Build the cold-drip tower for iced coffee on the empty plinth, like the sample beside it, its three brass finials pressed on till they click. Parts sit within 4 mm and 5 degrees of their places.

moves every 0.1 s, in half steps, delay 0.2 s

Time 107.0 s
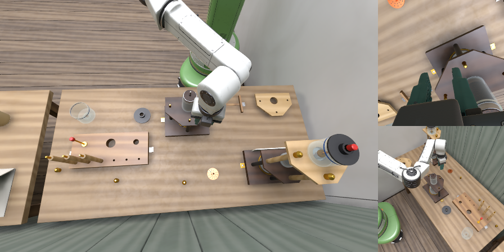C571 R522647299500600500402500520034e479578376

R535584425
R535584425
R536586427e570542435
R534588428e577540438
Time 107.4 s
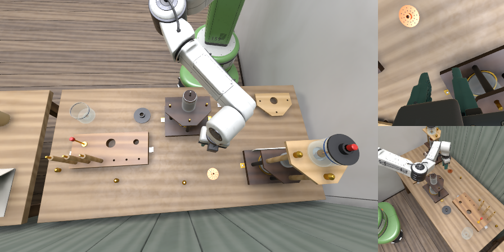C571 R529664283500600501402500520034e491588361

R533590429e586542442
R532590432e597544444
R530588435e608542447
R523576452e597536459
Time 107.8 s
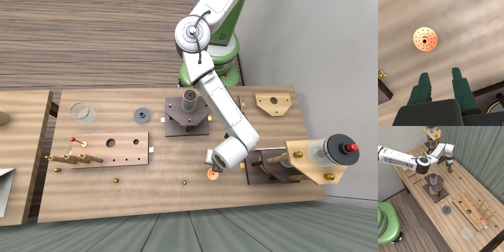C571 R536682268500600501402500520034e507597347

R514558467
R504532483
hold
hold
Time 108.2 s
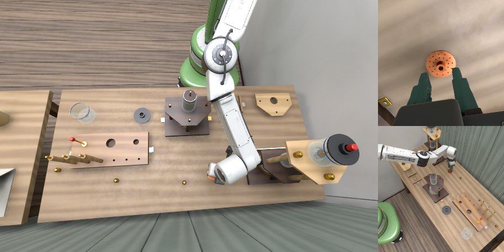C571 R541697259500600501402500520034e528605338

R500498500
hold
R500508500
R498524501
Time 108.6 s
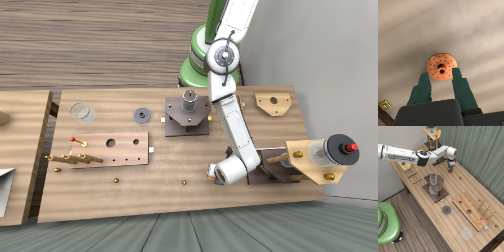C571 R541697258500600500402500520034e529606337

R498536501500500500466
R498536501
R500524500
hold
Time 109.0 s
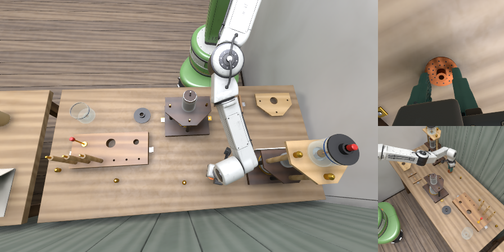C571 R540703259500600500402500520034e533608337

R500502500
hold
hold
hold
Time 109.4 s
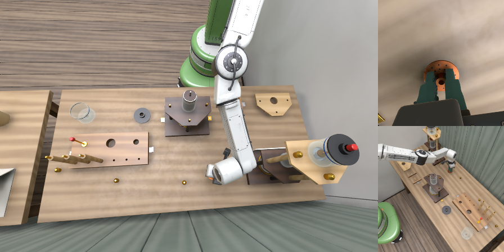C571 R540705259500600500402500520015e537610337

R498476504
R495450510
R485426524e400462526
R483418540e391456537
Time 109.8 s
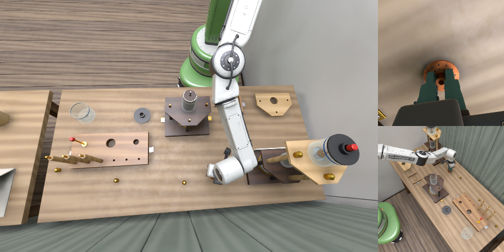C571 R540702259500600500402500520015e534609337

R475410554e392456546
R473408561e401458552
R469408563e412456552
R470410565e420454554
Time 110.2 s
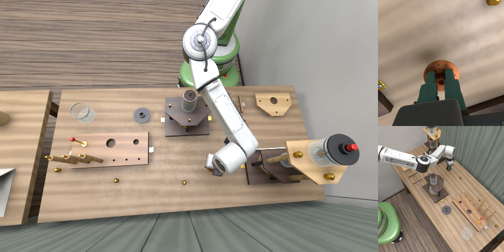C571 R536685268500600499402500520015e513601345

R470410567e427454557
R469412570e434454557
R466414569e439454561
R467416571e445454562
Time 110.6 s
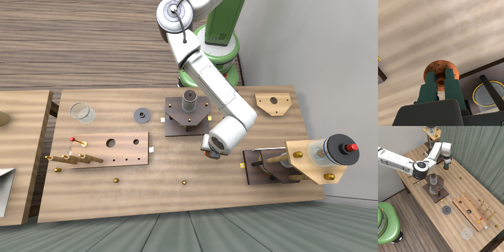C571 R530666281500600499402500520015e495592356

R466418572e450454563
R466418572e454454568
R465420575e457452573
R465422578
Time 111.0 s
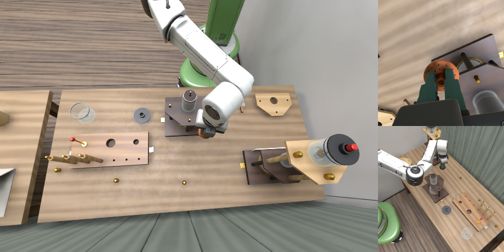C571 R523649296500600499402500520015e483582370

R463426579
R462430582
R462446582
R465468575e481476581
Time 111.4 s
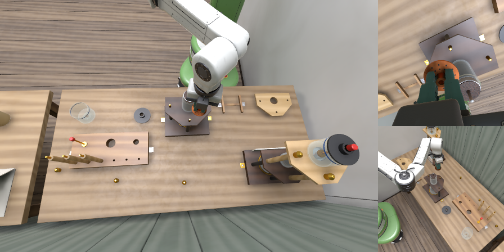C571 R515633313500600499402500520015e475573386

R475498554
R486522530
R493524512
hold
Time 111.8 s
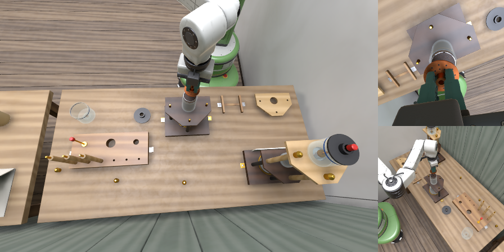C571 R509629326500600500402500520015e471569403

hold
hold
R500510500
R502520499
R502528499
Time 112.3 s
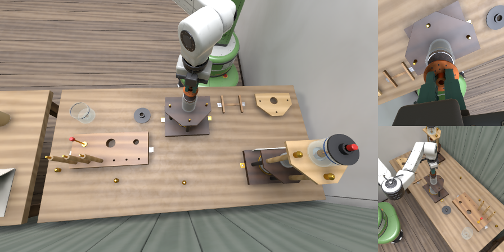C571 R509632327500600500402500520015e470571404

R500530500
R500532500
R500528500
R501518502
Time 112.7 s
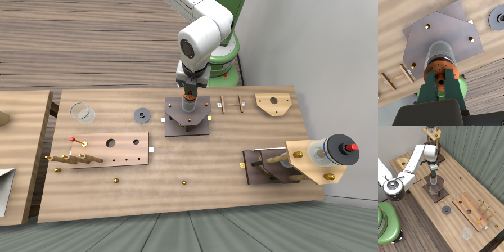C571 R509637327500600500402500520015e471574404

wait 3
R500502500500500500513
R500500500
hold
hold
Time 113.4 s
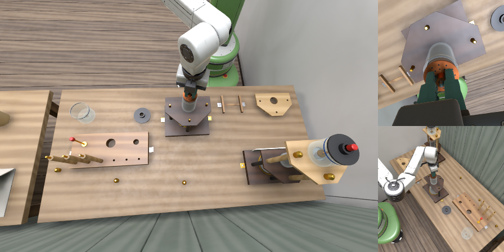C571 R509640327500600500402500520015e471577404

hold
hold
hold
hold
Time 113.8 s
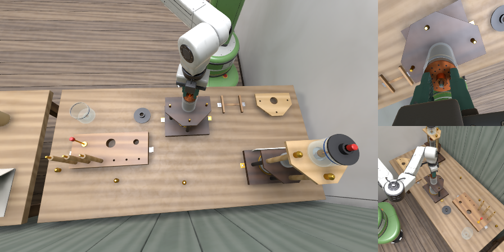C571 R509640327500600500402500520028e471577404

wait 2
R500472500
R500444500e497460499
R500430500
R501438502
R501462502
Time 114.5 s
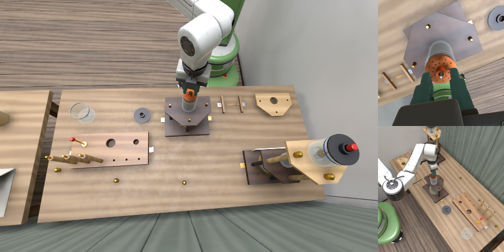C571 R509633327500600500402500520028e471573404

R498484501
hold
hold
hold
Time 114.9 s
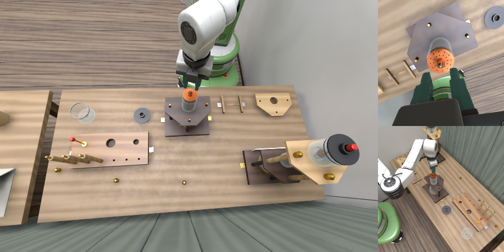C571 R509626327500600500402500520028e470568404

B500498500
B500493500
R500500500 B501486500
B501478500
B501471500
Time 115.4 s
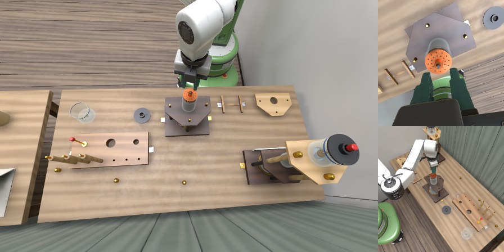C571 R507626327500600500402500520028e469568404

B501465500
B502459501
B502453501
B502449500
